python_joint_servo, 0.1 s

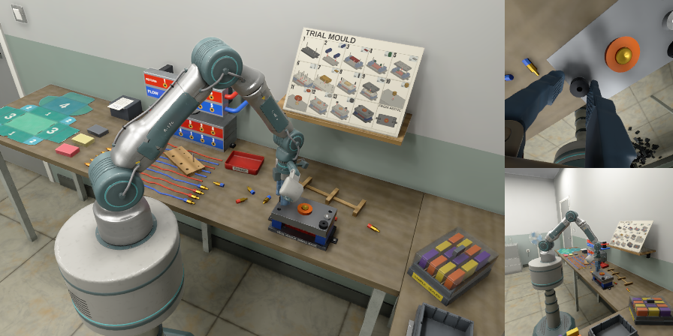R joints 22 42 105 -8 35 -158, 519 -219 119, -5 -6 -100, -61 -79 8, 41. Torso joints 307. Camera -377 -811 1059, 62 51 -60, 65 -76 2
arm.servo_j([0.386, 0.725, 1.835, -0.134, 0.604, -2.760])
arm.gripper.move(0.041)
torso.move(0.307)

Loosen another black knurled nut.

arm.servo_j([0.388, 0.726, 1.833, -0.129, 0.627, -2.558])
